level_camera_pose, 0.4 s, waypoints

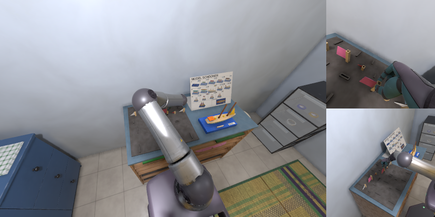R 40 713 645, -18 98 0, -25 -4 97, 1, tips 15 34 124, 16 56 125, 7 44 68, -10 40 60, -21 40 54. Base. Head -16 47. Camera 812, 0 74 67, 100 0 0
R510678411482598500475496597001t500500500i500500500m500500500r500500500l500500500 B500500500 E500500

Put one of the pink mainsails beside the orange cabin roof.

R523666409482598500476495597000t502516495i503485494m500500496r500501497l500501497 E502501
